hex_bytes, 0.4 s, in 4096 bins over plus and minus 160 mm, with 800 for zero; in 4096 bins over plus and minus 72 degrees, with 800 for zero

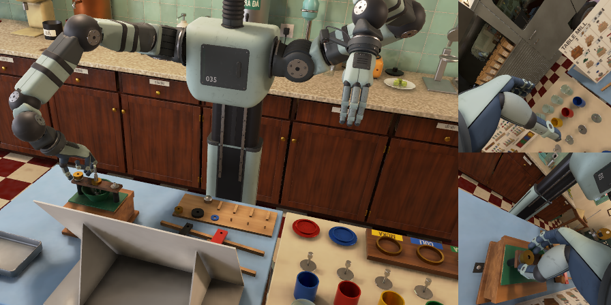R -369 616 899, 1 100 1, 77 -1 64, 32, tips 15 17 104, 20 61 105, 5 61 104, -8 35 50. L 261 331 762, 0 100 0, 25 0 97, 81, tips 13 10 103, 18 -89 104, 3 -89 105, -11 -90 102. Base. Camera 776, 3 51 86, 100 -6 0

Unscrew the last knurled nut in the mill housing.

7FA80C7FE8007FAD449767F28088067F77F780F7FE80080E8017F98258088017FD800800800000800800800800800800800800800800800800800800800
